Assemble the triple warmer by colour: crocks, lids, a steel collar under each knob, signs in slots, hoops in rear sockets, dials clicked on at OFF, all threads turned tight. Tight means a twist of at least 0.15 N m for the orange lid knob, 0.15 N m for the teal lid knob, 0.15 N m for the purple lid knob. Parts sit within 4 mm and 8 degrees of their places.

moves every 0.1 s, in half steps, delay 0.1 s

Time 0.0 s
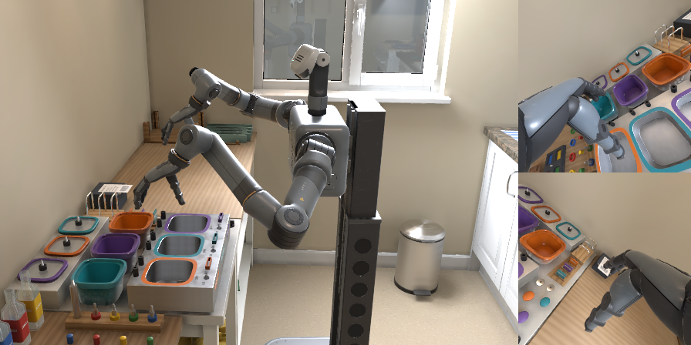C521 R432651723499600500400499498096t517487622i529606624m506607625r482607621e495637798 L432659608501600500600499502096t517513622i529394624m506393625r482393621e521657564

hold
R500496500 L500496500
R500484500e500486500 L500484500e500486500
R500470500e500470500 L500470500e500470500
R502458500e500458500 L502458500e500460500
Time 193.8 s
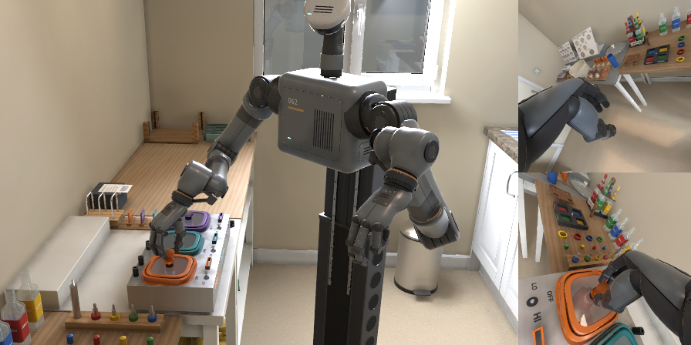C521 R440684582500600496422498437023t519526624i525565625m506566625r487542559e472651689 L556629483500600501571499570036t517480624i526427624m506427624r487460567e609647545

hold
hold
hold
Rt498504499m500498499
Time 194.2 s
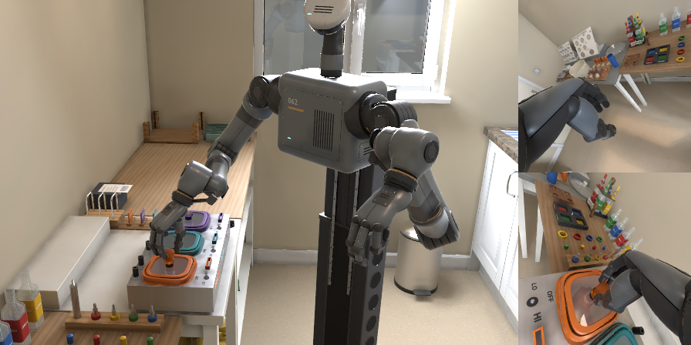C521 R440684582500600497422498437026t519524624i525566625m506567625r487542559e472651689 L555629483500600501571499570036t517480624i526427624m506427624r487460567e609647545

R500500500t499501500i500499500m500499500
Rt500499500i500501500m500501500
Rt500499500i500502500
R500500500t500498500i500502500m500502500
Rt500497500i500503500m500503500
Rt500494500i501507500m500507500r500500501
Rt499494500i501508500m500507500r500499504
Rt499496500r500499505
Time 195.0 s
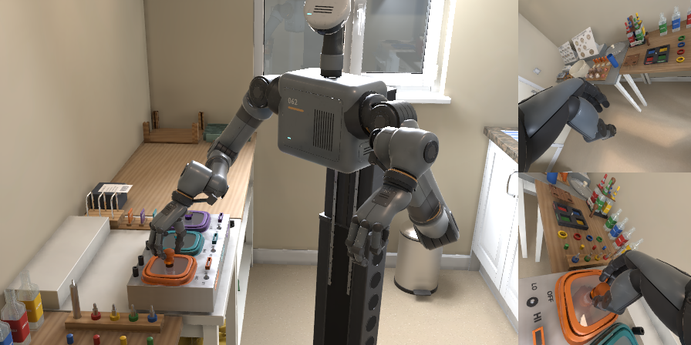C521 R440684582500600497422498437039t518519624i526573625m506574625r487541561e472651689 L555629483500600501572499570036t517480624i526427624m506427624r487460567e609647545

Rt499499500r500499505
R500496500t499500500r500500504
R500478500
R495458503
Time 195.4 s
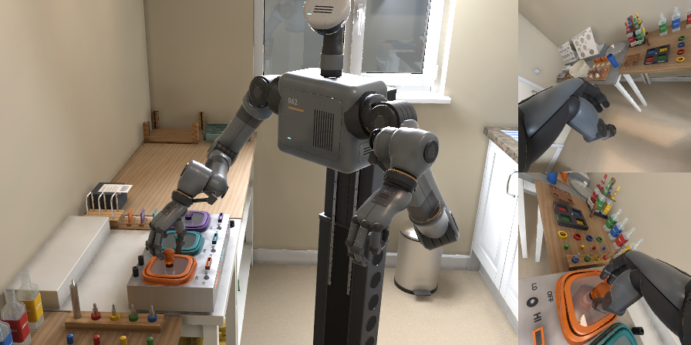C521 R440682582500600497422498437041t517518624i526575625m506575625r487540566e471650688 L555629483500600501571499570036t517480624i526427624m506427624r487460567e609647545

R484446514e478482509
R472446526
R460458536
R458474540
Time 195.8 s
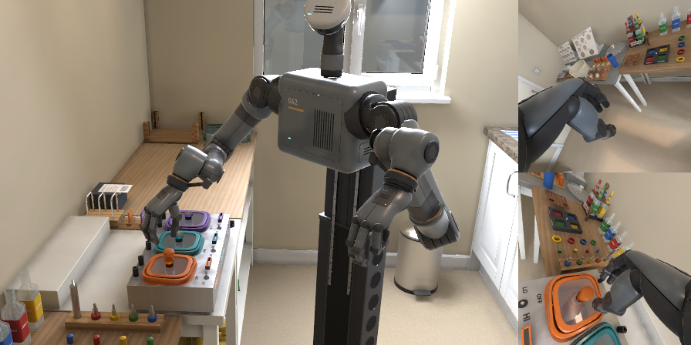C521 R435672587500600497422498437041t517518624i526575625m506575625r487541566e467646692 L555629483500600501571499570036t517480624i526427624m506427624r487460567e609647545

R469486532
R483492520
R493496507
hold
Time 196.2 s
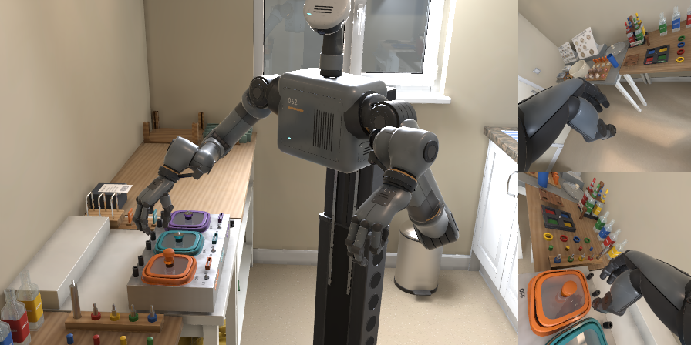C521 R430669592500600496422498437041t517518624i526575625m506575625r487541566e467644696 L555629483500600501571499570036t517480624i526427624m506427624r487460567e609647545

hold
hold
B500500499
B497500491
B492500477
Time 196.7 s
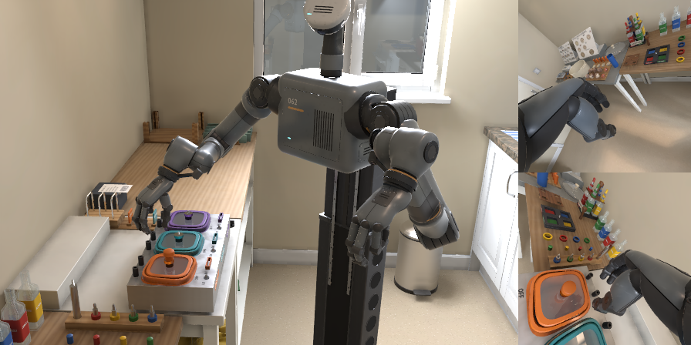C521 R430670593500600497422498438041t517518624i526575625m506575625r487541566e468644697 L555629483500600501572499570036t517480624i526427624m506427624r487460567e609647545

B487500461
R501498506 L501496506 B483501447
R501498508 L499496508 B480501437
B478502431
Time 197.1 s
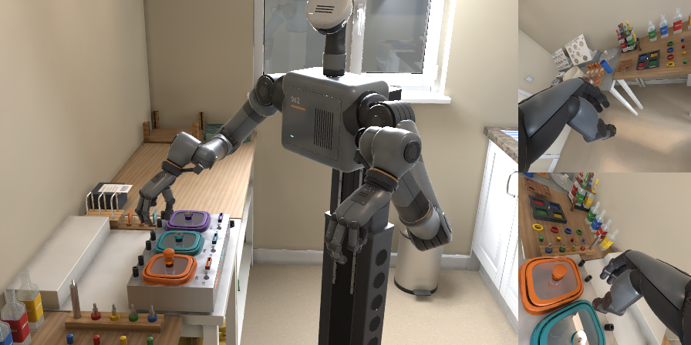C521 R430670617499600497414498449041t517518624i526575625m506575625r487541566e482644714 L537629490500600501581499559036t517480624i526427624m506427624r487460567e600647544

R500500502 B477502428
L500500498 B476502427
L500500498 B477502431
B479502437
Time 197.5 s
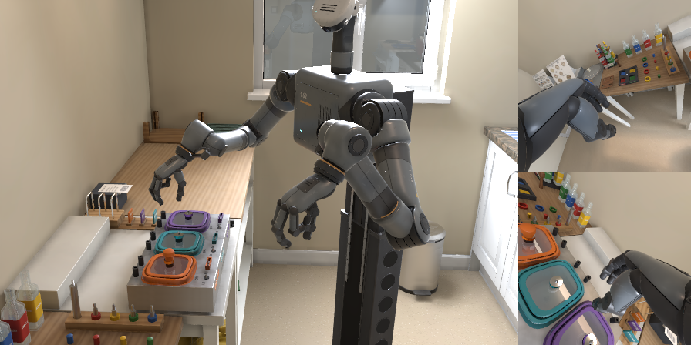C521 R436670652499600497405498469041t517518624i526575625m506575625r487541566e508644736 L513629505501600501592499540036t517480624i526427624m506427624r487460567e586647544

B482501447
R500500498 L500500498 B486501460
B491501474
R499502494 L501504494 B496501488
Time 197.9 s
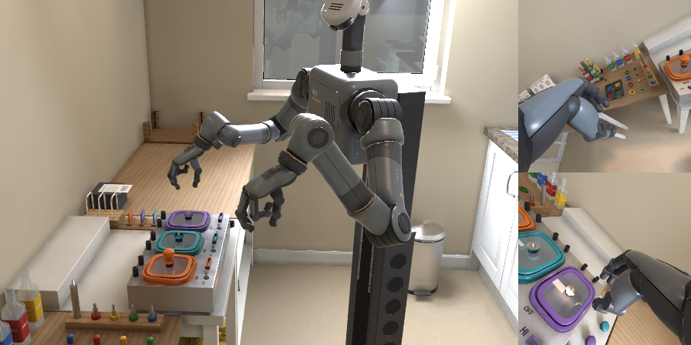C521 R443669672498600497402497481041t517518624i526575625m506575625r487541566e526644746 L502629517501600501596499528036t517480624i526427624m506427624r487460567e578647545

R497502493
hold
hold
L502498500
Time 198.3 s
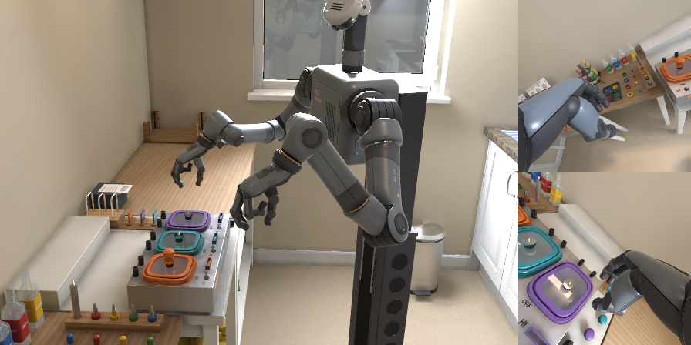C521 R443670672498600497402498482041t517518624i526575625m506575625r487541566e526644746 L501629517501600501596499527036t517480624i526427624m506427624r487460567e578647546

hold
hold
hold
hold
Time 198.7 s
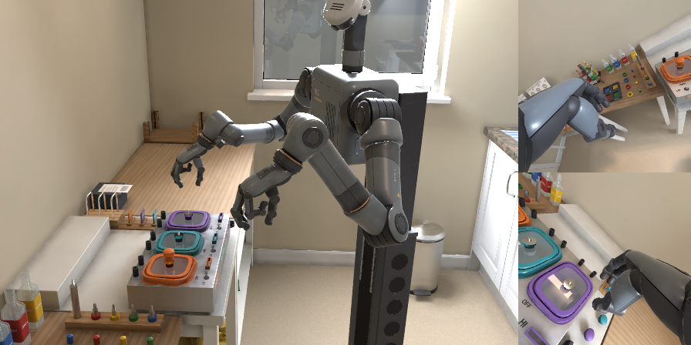C521 R444670673498600497402498482041t517518624i526575625m506575625r487541566e526644746 L502629517501600501596499527036t517480624i526427624m506427624r487460567e578647545

R496498512t500499500i500501500m500501500 B500500500
R494500529
R490520551500498500500
R486546567
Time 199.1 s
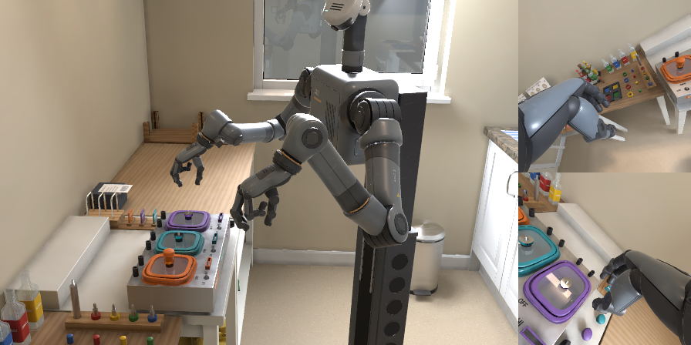C521 R442671678498600497402498482042t517517624i526576625m506576625r487541566e529643749 L501629516501600501596499527036t517480624i526427624m506427624r487460567e578647545

R483566574502498500500
R481574570502498500500
R484580566
R487582561500498500500
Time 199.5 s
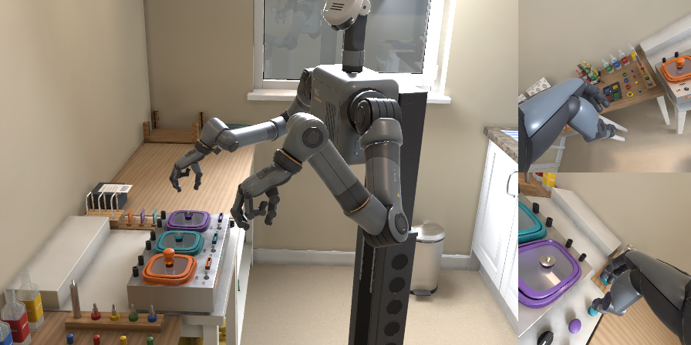C521 R438685692498600498402498480042t517517624i526576625m506576625r487541566e536641753 L501629517501600501596499527036t517480624i526427624m506427624r487460567e578647545

R489580549
R492574537
R497552520
R499530508502500500500
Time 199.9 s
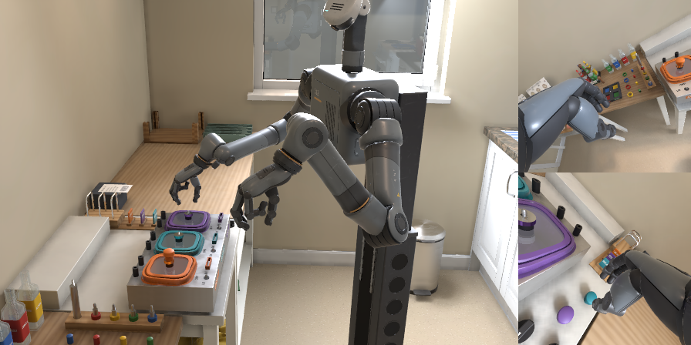C521 R436701702499600498402498480042t517517624i526576625m506576625r487541566e539643752 L501629517501600501596499527036t517480624i526427624m506427624r487460567e578647545

R500512500
hold
hold
hold
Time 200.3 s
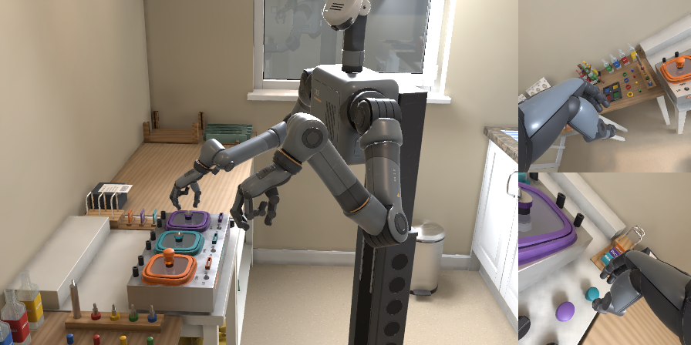C521 R436704702499600499402498479042t517517624i526576625m506576625r487541566e539643752 L501629517501600501596499527036t517480624i526427624m506427624r487460567e578647545

R500500502
hold
hold
hold
R500516500500498500500
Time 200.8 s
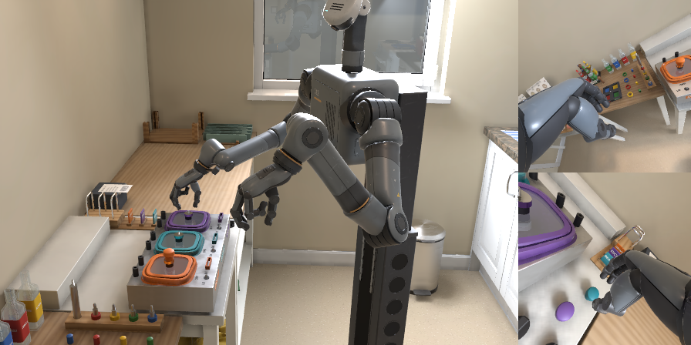C521 R436704702498600499402498479042t517517624i526576625m506576625r487541566e539643752 L501629517501600501596499527036t517480624i526427624m506427624r487460567e578647545

R500534500
R500544500
R500544500t500504500i500497500m500496500
R500534500t500509500i499491500m500491500
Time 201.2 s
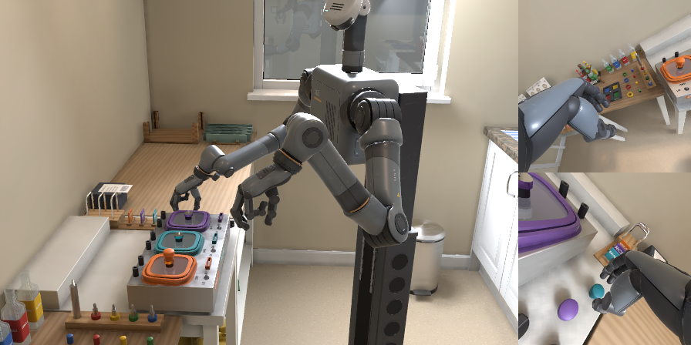C521 R436712702499600499402499479041t517518624i526576625m506576625r487541566e538646749 L501629517501600501596499527036t517480624i526427624m506427624r487460567e578647545

R500520500t500503500i500496500m500497500
Rt501513498i500494499m500494498r500500499
R500502500t500502500i500497500m500497500r500500501
Rt500504500i500495500m500495500
